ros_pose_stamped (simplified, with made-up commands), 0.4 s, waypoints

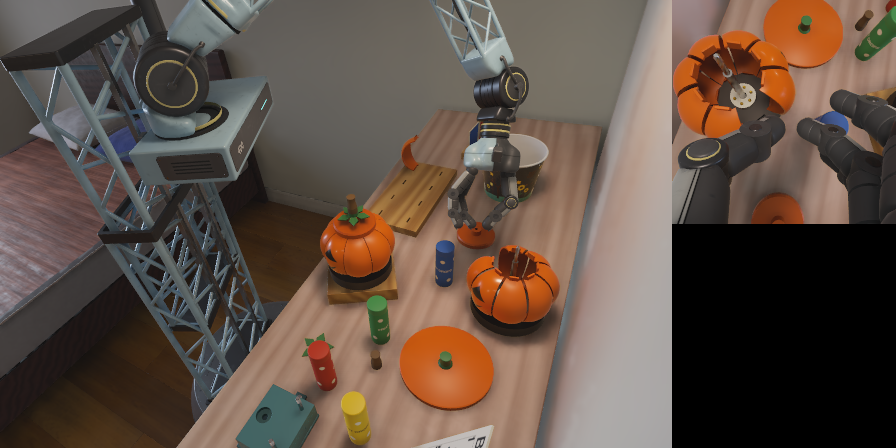R 672 -62 194, -14 -56 -82, -98 18 5, 11, tips 0 -11 175, 30 51 178, 0 23 178, -30 50 178. Base. Camera 510 -794 818, -17 75 -64, 99 10 -14
pose: {position: {x: 0.6721, y: -0.0623, z: 0.1935}, orientation: {x: 0.615, y: -0.729, z: 0.175, w: 0.246}}
gripper: {position: 0.0105}
thumb: {thumb_x: 0.0000, thumb_y: -0.0110, thumb_z: 0.1750}
index: {index_x: 0.0303, index_y: 0.0506, index_z: 0.1783}
middle: {middle_x: 0.0000, middle_y: 0.0228, middle_z: 0.1783}
ring: {ring_x: -0.0303, ring_y: 0.0503, ring_z: 0.1782}
base: {forward: 0.0000, left: 0.0000, turn_left: 0.000}

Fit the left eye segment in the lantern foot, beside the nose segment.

pose: {position: {x: 0.6401, y: 0.0550, z: 0.1959}, orientation: {x: 0.607, y: -0.784, z: 0.132, w: 0.009}}
gripper: {position: 0.0098}
thumb: {thumb_x: 0.0000, thumb_y: -0.0111, thumb_z: 0.1753}
index: {index_x: 0.0303, index_y: 0.0514, index_z: 0.1788}
middle: {middle_x: 0.0000, middle_y: 0.0225, middle_z: 0.1779}
ring: {ring_x: -0.0303, ring_y: 0.0501, ring_z: 0.1783}
